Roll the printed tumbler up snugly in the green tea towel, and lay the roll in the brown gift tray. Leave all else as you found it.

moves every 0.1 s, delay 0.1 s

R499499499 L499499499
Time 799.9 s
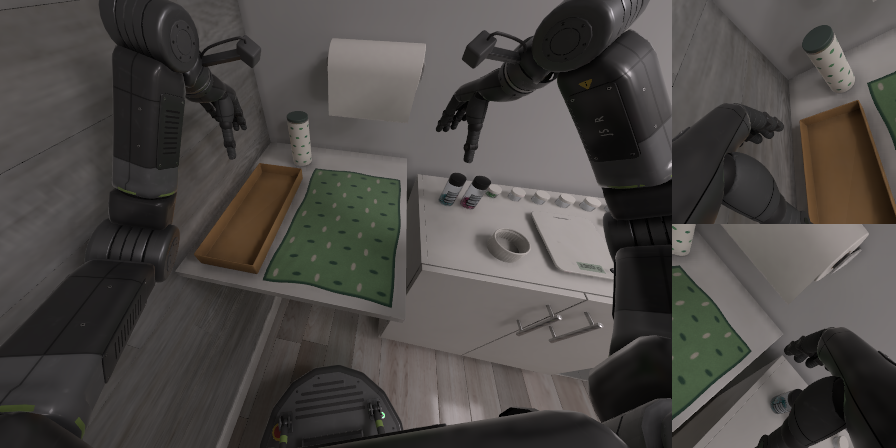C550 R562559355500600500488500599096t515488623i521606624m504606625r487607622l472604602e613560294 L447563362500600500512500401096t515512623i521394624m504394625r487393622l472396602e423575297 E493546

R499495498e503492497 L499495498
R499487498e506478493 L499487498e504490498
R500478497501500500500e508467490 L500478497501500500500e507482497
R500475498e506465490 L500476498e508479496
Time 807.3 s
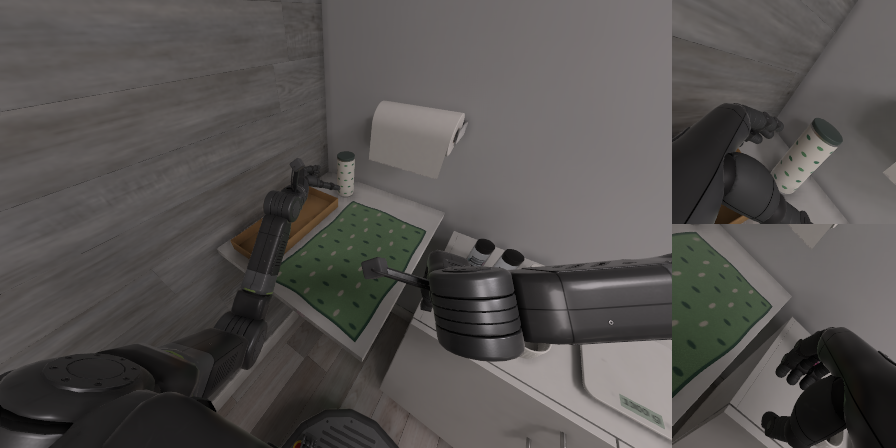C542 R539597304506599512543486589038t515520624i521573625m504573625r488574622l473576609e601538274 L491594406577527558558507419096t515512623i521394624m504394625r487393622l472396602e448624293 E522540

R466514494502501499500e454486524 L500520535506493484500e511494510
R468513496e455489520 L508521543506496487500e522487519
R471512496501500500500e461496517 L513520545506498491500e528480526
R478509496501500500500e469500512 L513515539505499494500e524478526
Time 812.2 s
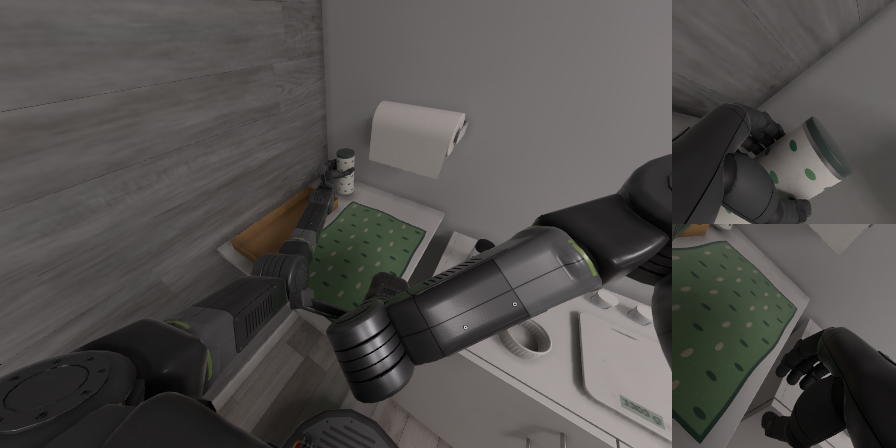C542 R520605302508599515544483588038t515520624i521573625m504573625r488574622l473576609e577533284 L507598441576500565565500424060t516491625i521416626m504415625r488415622l472419609e470601314 E522540

L501467466501505510500
L504483454502508515500t501469494l501500500
L506494447502510518500e453528482
L507496449502511518500
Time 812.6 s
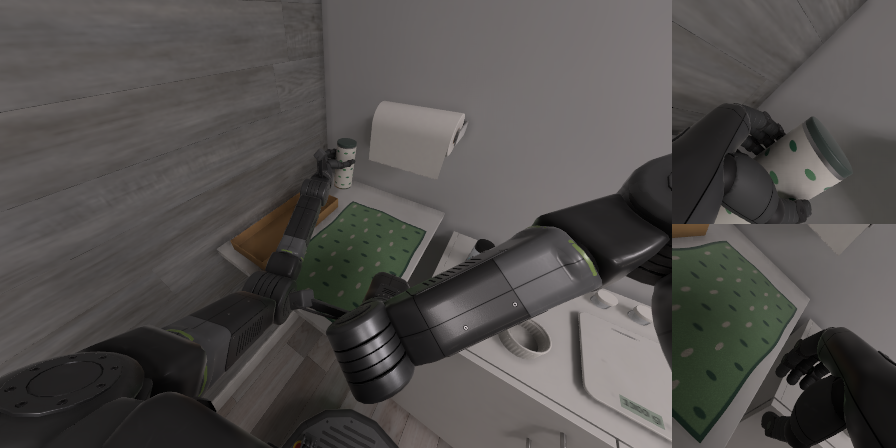C542 R520605302508599515544483588038t515520624i521573625m504573625r488574622l473576609e577534284 L507589426579513560559511420060t516491625i521416625m504416625r488415622l472419609e457613307 E522540

L508499453502511518500
L509502459502511518500
L510505465502511518500
L511507470502511518500r500504499l500502500
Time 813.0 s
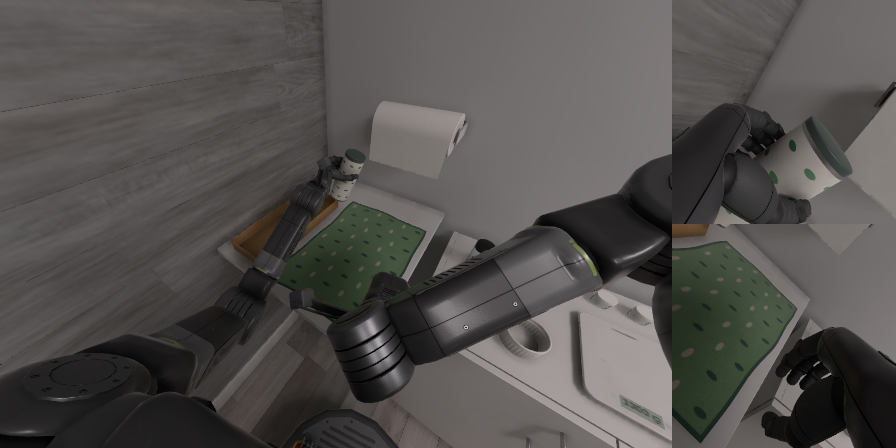C542 R520605302508599515544483588038t515520624i521573625m504573625r488574622l473576609e578534284 L511590408581532549543525413060t516490624i521416625m503415625r488415622l473418609e442616304 E522540

L511509472501511518500
L510509473501510518500
L510508472502510518500t500469494m501508499r500504500l500500501
L511508472502510517500
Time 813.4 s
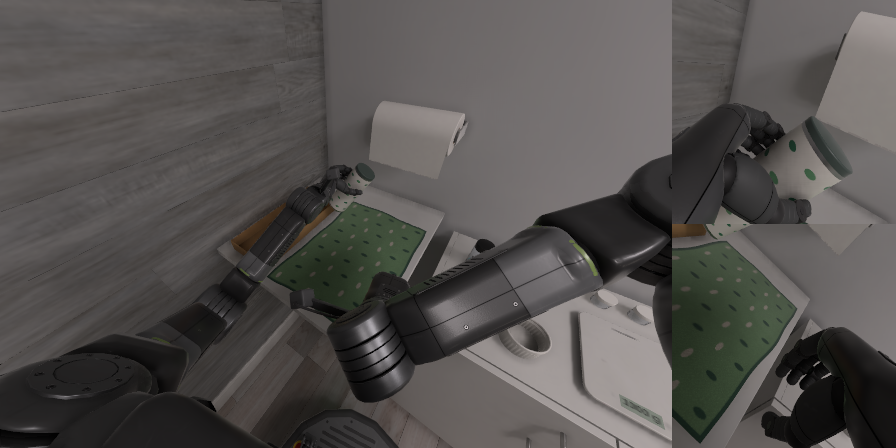C542 R520605302508599515544483588038t515520624i521573625m504573625r488574622l473576609e578534284 L515595397577551538522534409060t516491624i521416625m503416625r488416621l473419609e433613304 E522540

L511509472501510517500
L512509472501510518500
L511509473501510518500l500499500
L512509472501510518500e491487509
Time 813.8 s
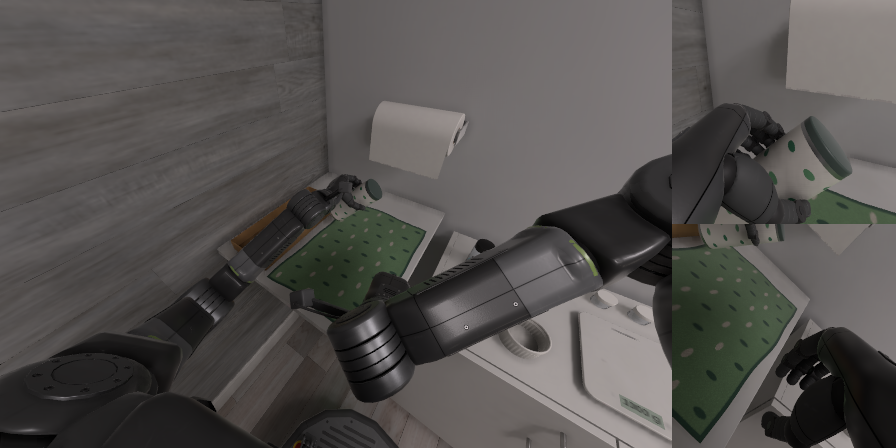C542 R520605302508599515544483588038t515520624i521573625m504573625r488574622l473576609e578534284 L519600385567568529501539408060t515491624i521416625m504415625r487415622l473418610e428609307 E522540

L512509472501510518500e494487510
L512509471502510518500t501470495i500516499
L511510472502510518500
L509511473501510518500
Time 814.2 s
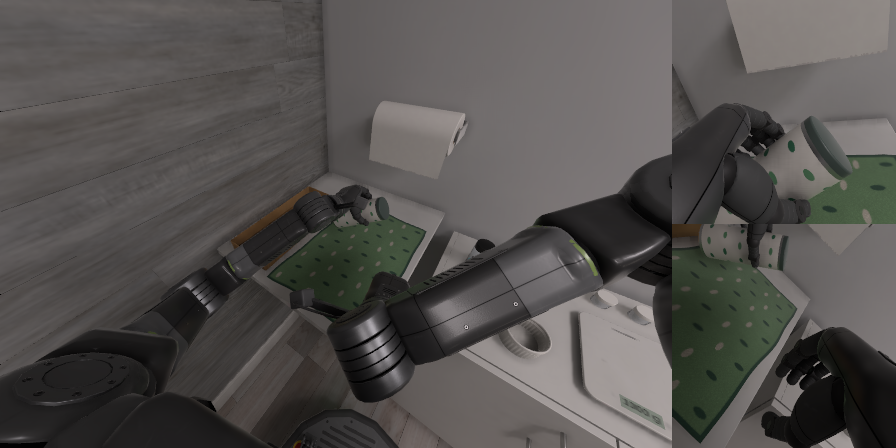C542 R520605302508599515544483588038t515520624i521573625m504573625r488574622l473576609e578533284 L523606374551583523478538410060t515491624i521416626m504415625r487415622l473418610e427605310 E522540

L504513475501510518500
L499515477501510518500
L494517479501510518500
L491518479501510517500
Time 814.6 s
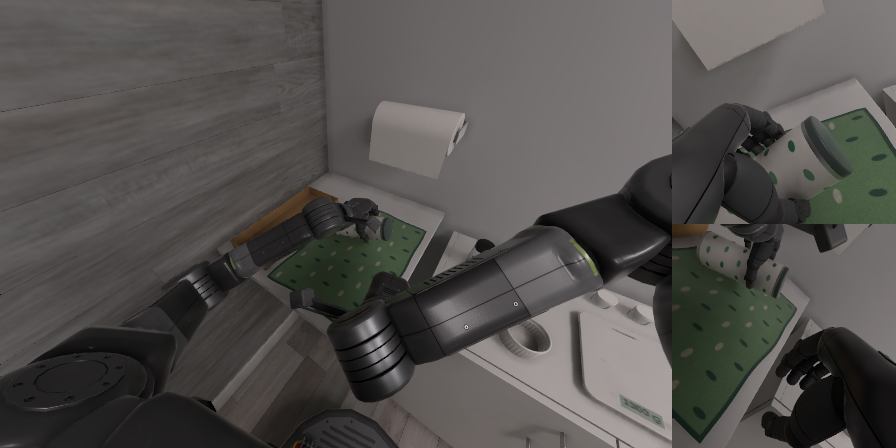C542 R520605302508599515544483588038t515520624i521573625m504573625r488574622l473576609e577533284 L523612364532593518457531415060t515490624i521416626m504415625r487415622l473418610e426602312 E522540

L491518482501509516500
L492518485501507514500
L496516490501504509500
L499515495
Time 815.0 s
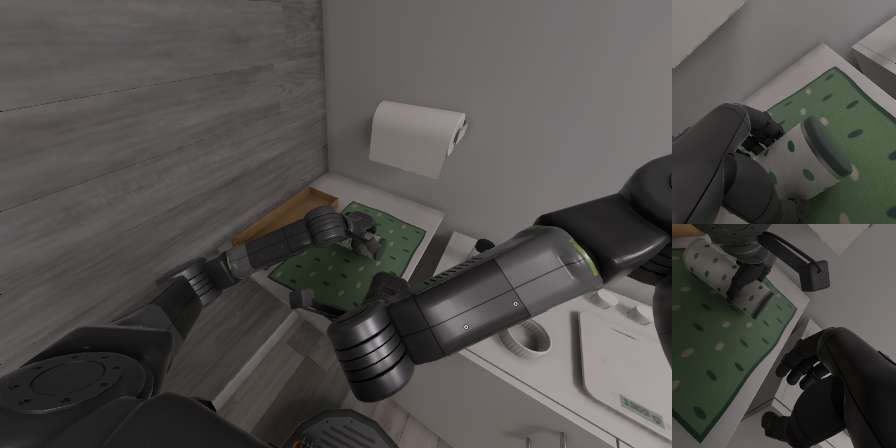C542 R520605302508599515544483588038t515520624i521573625m504573625r488574622l473576609e578533284 L519621358514598517443522421060t515490624i521416626m504415625r487415622l473418610e424601312 E522540

L500508498500501501500
hold
hold
L501499499
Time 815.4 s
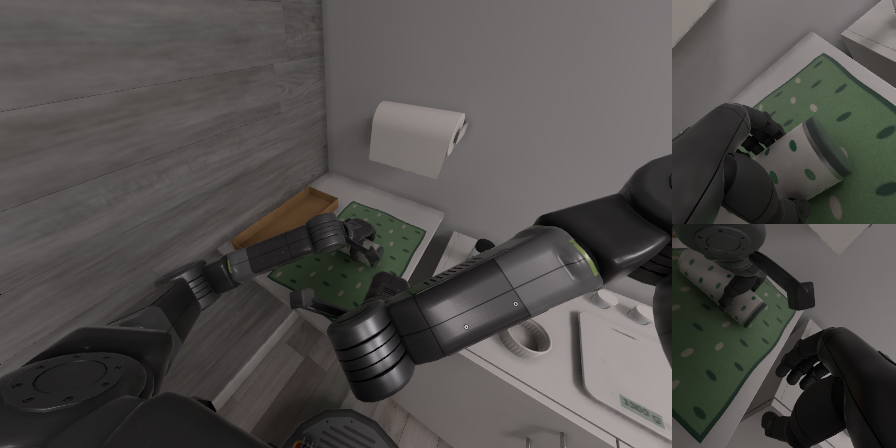C542 R520605302508599515544483588038t515520624i521573625m504573625r488574622l473576609e578533285 L519624358512598517441521422060t515490624i521416626m504415625r487415622l473418610e424601312 E522540

hold
Lt500484499i500508500m500504500r500502500
Lt499500500i500501500m500501500r500500501
Lt500501500i500499500m500499500r500499500l500499500
Lt500501500i500498500m500498500r500498500l500498500
Lt500501500i500498500m500497500r500497499
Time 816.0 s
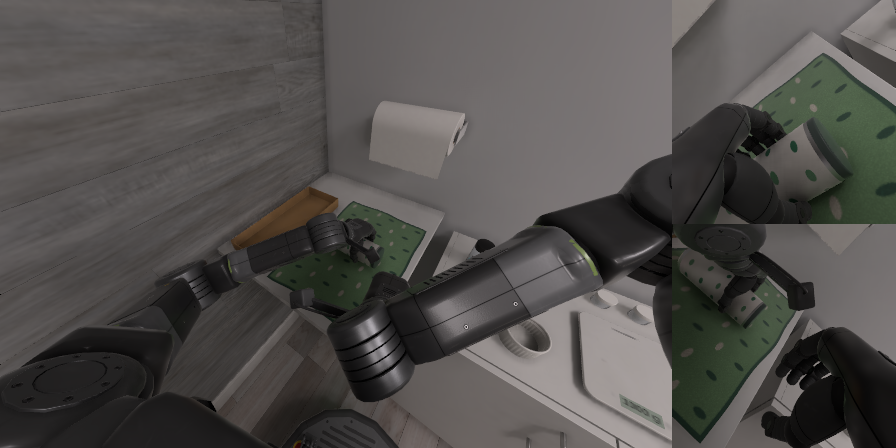C542 R520605302508599515544483588038t515520624i521573625m504573625r488574622l473576609e578533285 L519624358512598517441521422065t515493624i521414626m504414625r487414622l472416610e424601312 E522540

Lt500502500i500497500m500497500r500497500l500497500
Lt500508500i500492500m500492500r500492500l500494499
Lt500510500i500490500m500490500r500490500l500491497
Lt500507500i500494500m500494500r500494500l500492497
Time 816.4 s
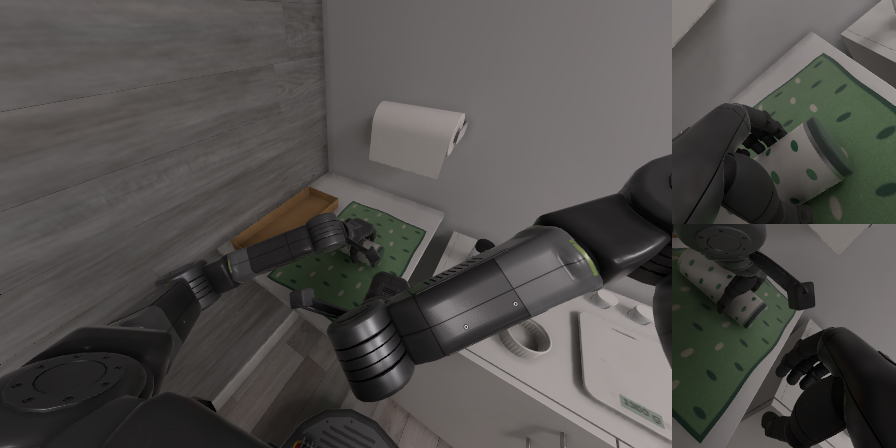C542 R520605302508599515544483588038t515520624i521573625m504573625r488574622l473576609e578533285 L519624358512598517441521422080t515501625i521405626m504406625r487405622l472410609e424601312 E522540

Lr500498500l500493498
R500500499 L500494498
R499502500 L499486497
R497505501499500500500 L498474496
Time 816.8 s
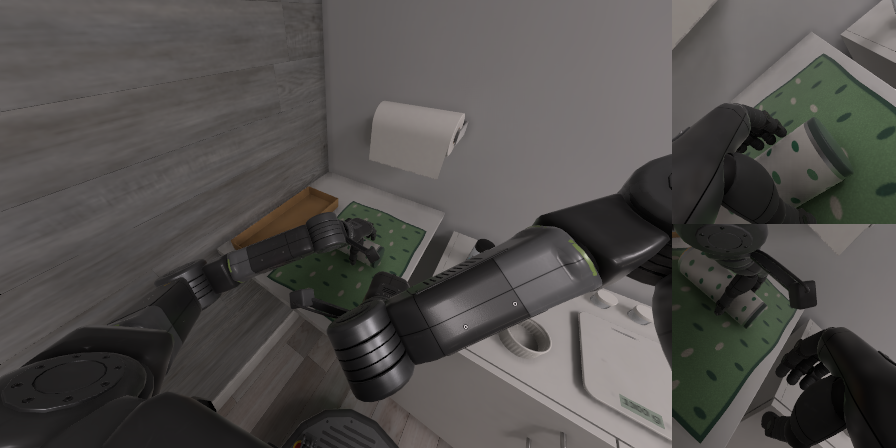C542 R520605302508599515544483588038t515520624i521573625m504573625r488574622l473576609e577534285 L518622357512598517441521422085t515503625i521404626m504404625r487403622l473404607e424601312 E522540

R496506502499500501500e498511503 L495464494e498484510
R495507503498501501500e499517504 L486463491500501500500
R494509503498500501500e498519504 L471472490499502501500
R492510504498500501500e498521504 L459486490498504501500
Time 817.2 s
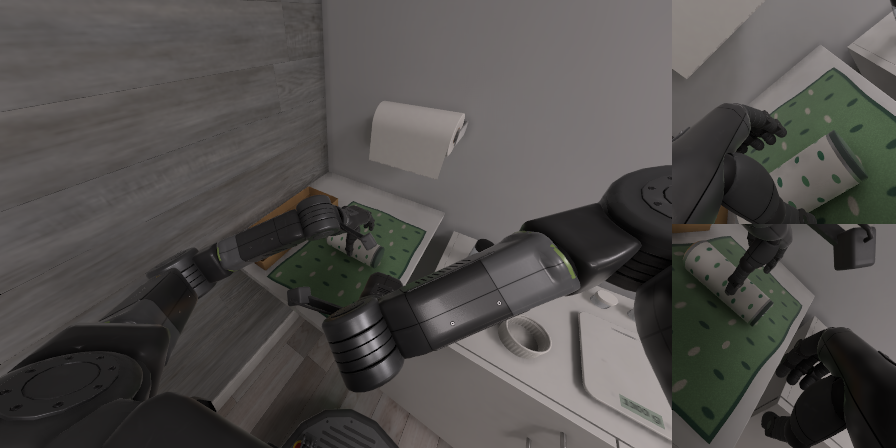C542 R518609303507599513545486588038t515520624i521573625m504573625r488574622l473576609e576539286 L512609354512598517440521423085t515503625i521404626m504404625r487403622l473405607e418594314 E522540

R492511504498500502500e499526503 L451496491498505502500
R492512505498500502500e500528503 L448501492498506502500
R493512504498500501500e499525503 L448504492498506502500
R494510504499500501500e497520502 L450502492498506501500
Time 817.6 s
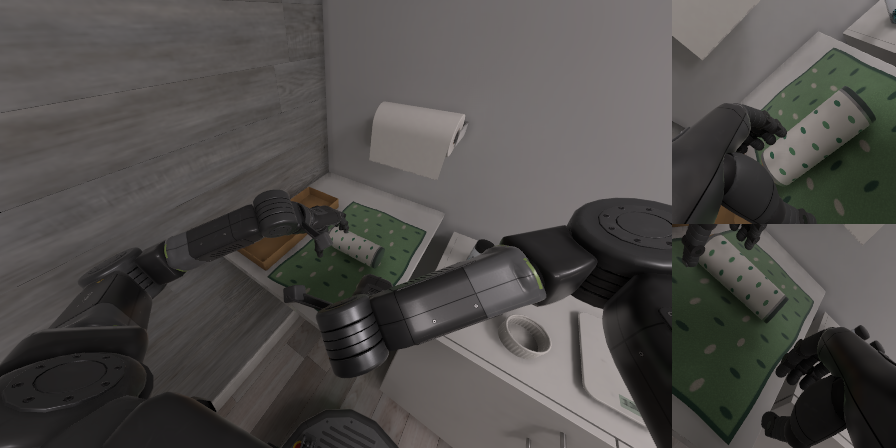C542 R515614306505599509545489589038t515520624i521573625m504573625r488574622l473576609e577549287 L492609351511599513434517427085t515503625i521404626m504404625r487403622l473405607e397584304 E522540

R494508504499500501500e497518501 L449502492498506501500
R496508503499500501500e498515501 L451507489497505502500
R496507502499500501500e499516500 L457515484496504504500
R497505501499500501500e499515500 L469519482496502504500
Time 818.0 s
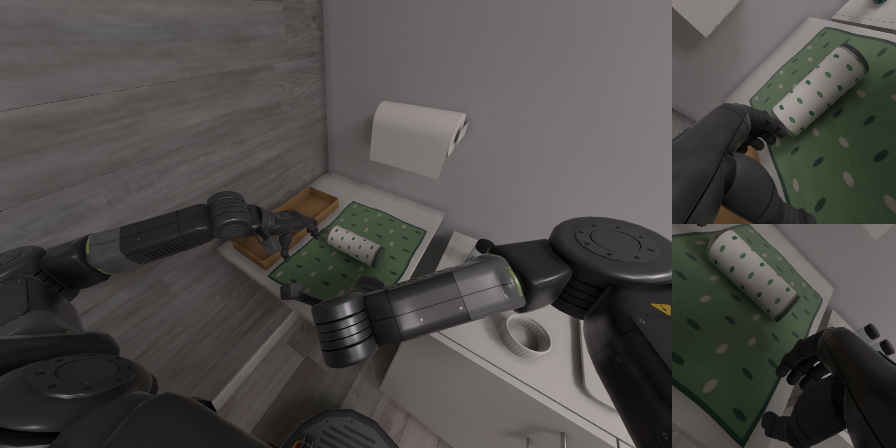C542 R512617307504600508545491589038t515520624i521573625m504573625r488574622l473576609e576556288 L472613347509599509428513431085t515503625i521404626m504404625r487403622l473405607e381566291 E522540

R499503501e499513499 L480518483496501504500
R500503501e499510500 L490514487497500503500
L497506494
hold
